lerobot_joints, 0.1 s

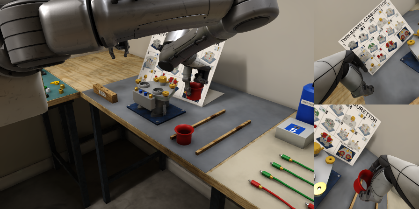R joints 89 53 -107 119 39 -61 106, 646 -123 140, 0 0 -100, 100 0 0, 30, tips 13 18 134, 17 79 135, 7 48 68, -11 46 61. L joints 98 83 -122 124 40 -37 84, 616 327 186, 0 -1 -100, -99 12 0, 27, tips 14 -20 134, 16 -81 135, 7 -47 80, -11 -44 71. Torso joints 756. Base. Camera -51 -726 537, 58 68 -45, 76 -65 -2
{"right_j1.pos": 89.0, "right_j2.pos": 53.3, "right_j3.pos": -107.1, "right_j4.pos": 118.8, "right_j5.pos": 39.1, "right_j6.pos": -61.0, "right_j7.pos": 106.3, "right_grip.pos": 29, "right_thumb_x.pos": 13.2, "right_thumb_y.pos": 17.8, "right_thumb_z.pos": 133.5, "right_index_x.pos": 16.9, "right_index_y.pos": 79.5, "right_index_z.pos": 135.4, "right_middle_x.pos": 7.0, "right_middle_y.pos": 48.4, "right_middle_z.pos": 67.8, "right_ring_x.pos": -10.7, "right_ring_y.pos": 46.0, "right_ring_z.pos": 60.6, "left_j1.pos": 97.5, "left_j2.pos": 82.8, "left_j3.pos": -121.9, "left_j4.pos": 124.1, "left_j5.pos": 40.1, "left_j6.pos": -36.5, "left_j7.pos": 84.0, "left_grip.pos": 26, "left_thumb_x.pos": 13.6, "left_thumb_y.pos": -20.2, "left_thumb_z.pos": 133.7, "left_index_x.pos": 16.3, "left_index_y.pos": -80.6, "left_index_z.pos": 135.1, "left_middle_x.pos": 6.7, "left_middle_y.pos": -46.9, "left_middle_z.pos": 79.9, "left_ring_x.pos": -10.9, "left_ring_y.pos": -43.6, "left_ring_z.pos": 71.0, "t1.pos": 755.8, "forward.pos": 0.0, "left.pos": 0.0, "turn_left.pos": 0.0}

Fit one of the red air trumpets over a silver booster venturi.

{"right_j1.pos": 92.4, "right_j2.pos": 49.0, "right_j3.pos": -105.2, "right_j4.pos": 121.7, "right_j5.pos": 43.1, "right_j6.pos": -66.6, "right_j7.pos": 109.5, "right_grip.pos": 14, "right_thumb_x.pos": 14.3, "right_thumb_y.pos": 34.1, "right_thumb_z.pos": 130.7, "right_index_x.pos": 18.5, "right_index_y.pos": 62.0, "right_index_z.pos": 132.0, "right_middle_x.pos": 7.1, "right_middle_y.pos": 48.2, "right_middle_z.pos": 67.6, "right_ring_x.pos": -10.7, "right_ring_y.pos": 45.6, "right_ring_z.pos": 60.6, "left_j1.pos": 96.7, "left_j2.pos": 82.7, "left_j3.pos": -121.6, "left_j4.pos": 124.2, "left_j5.pos": 38.6, "left_j6.pos": -36.8, "left_j7.pos": 85.1, "left_grip.pos": 27, "left_thumb_x.pos": 13.2, "left_thumb_y.pos": -20.4, "left_thumb_z.pos": 133.6, "left_index_x.pos": 16.2, "left_index_y.pos": -80.5, "left_index_z.pos": 135.1, "left_middle_x.pos": 7.1, "left_middle_y.pos": -47.1, "left_middle_z.pos": 79.9, "left_ring_x.pos": -10.9, "left_ring_y.pos": -43.7, "left_ring_z.pos": 71.1, "t1.pos": 755.8, "forward.pos": 0.0, "left.pos": 0.0, "turn_left.pos": 0.0}
